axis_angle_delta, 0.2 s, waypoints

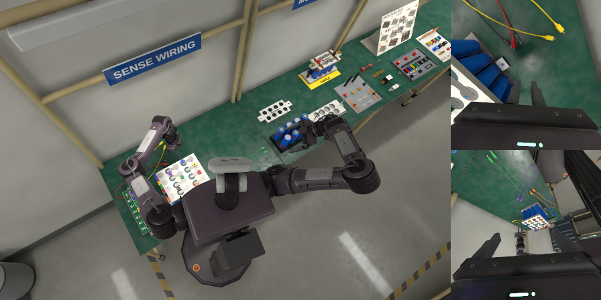R 267 -420 447, 23 63 -74, -94 34 0, 110. L 537 86 142, -3 -7 -100, 89 -45 0, 21. Base. Camera -143 141 1560, 37 -20 -91, -35 -93 7

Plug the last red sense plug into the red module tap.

right position: 0.0 -0.1 0.0
left position: 0.0 -0.1 0.0
base: 0.4 -1.9 5.7
